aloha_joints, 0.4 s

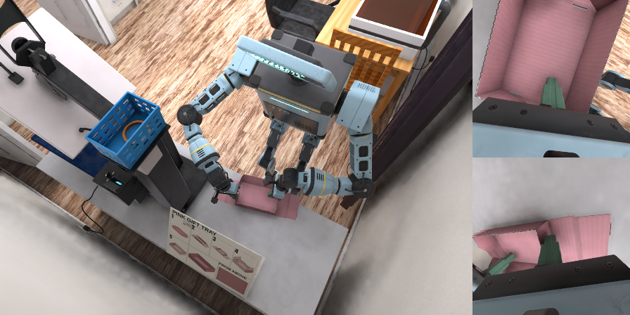R joints 87 32 -90 89 -95 63 42, 480 -97 796, -7 33 -94, 19 -92 -34, 0. L joints 53 31 -66 116 -143 76 -2, 381 51 776, 21 -33 -92, -94 -32 -10, 0. Torso joints 455. Base. Camera 882 226 2178, -38 -27 -88, -49 87 -6
[0.918, 0.544, -1.153, 2.022, -2.493, 1.332, -0.035, 0.00, 1.516, 0.565, -1.578, 1.553, -1.664, 1.100, 0.734, 0.00, 0.455, 0.000, 0.000, 0.000]

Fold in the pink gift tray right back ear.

[0.912, 0.539, -1.159, 2.005, -2.497, 1.323, -0.038, 0.00, 1.521, 0.409, -1.574, 1.454, -1.683, 1.114, 0.795, 0.00, 0.454, 0.000, 0.000, 0.000]
